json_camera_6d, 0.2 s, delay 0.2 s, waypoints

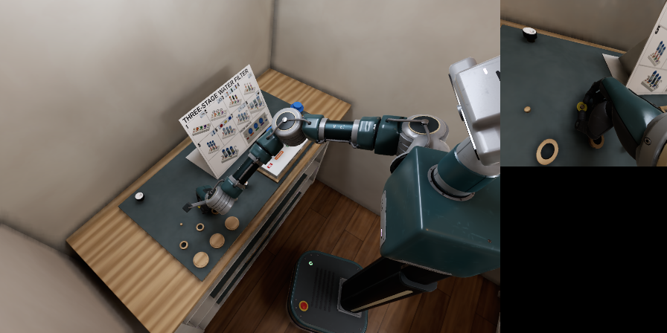R -194 156 1032, -22 63 74, -39 -76 52, 7, tips 18 31 107, 18 61 108, 7 44 66, -10 40 59, -22 41 53. Base. Camera 954, 0 -57 -82
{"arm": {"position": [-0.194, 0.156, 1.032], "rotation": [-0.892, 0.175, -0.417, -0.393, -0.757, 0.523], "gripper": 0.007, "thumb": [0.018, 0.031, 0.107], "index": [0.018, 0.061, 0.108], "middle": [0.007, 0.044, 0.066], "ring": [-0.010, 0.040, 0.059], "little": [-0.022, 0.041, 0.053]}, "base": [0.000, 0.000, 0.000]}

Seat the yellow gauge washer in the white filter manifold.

{"arm": {"position": [-0.184, 0.139, 1.007], "rotation": [-0.892, 0.176, -0.416, -0.393, -0.756, 0.524], "gripper": 0.000, "thumb": [0.017, 0.032, 0.104], "index": [0.019, 0.056, 0.106], "middle": [0.007, 0.045, 0.065], "ring": [-0.010, 0.041, 0.058], "little": [-0.022, 0.041, 0.052]}, "base": [0.000, 0.000, 0.000]}
